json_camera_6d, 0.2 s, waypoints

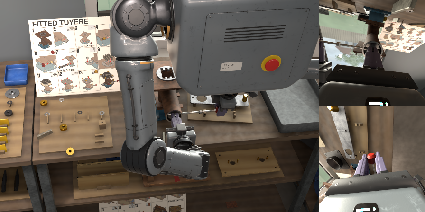R 217 12 1667, -8 49 87, 14 87 -47, 24. L 55 42 1632, -16 -64 75, -99 8 -14, 3. Base. Camera 2075, 4 -72 -69
{"right": {"position": [0.217, 0.012, 1.667], "rotation": [0.986, -0.083, 0.142, 0.141, 0.870, -0.472], "gripper": 0.024}, "left": {"position": [0.055, 0.042, 1.632], "rotation": [-0.028, 0.764, 0.645, -0.987, 0.082, -0.140], "gripper": 0.003}, "base": [0.000, 0.000, 0.000]}

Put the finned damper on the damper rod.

{"right": {"position": [0.214, 0.013, 1.666], "rotation": [0.986, -0.085, 0.146, 0.145, 0.870, -0.472], "gripper": 0.001}, "left": {"position": [0.056, 0.042, 1.632], "rotation": [-0.029, 0.765, 0.643, -0.987, 0.079, -0.139], "gripper": 0.000}, "base": [0.000, 0.000, 0.000]}
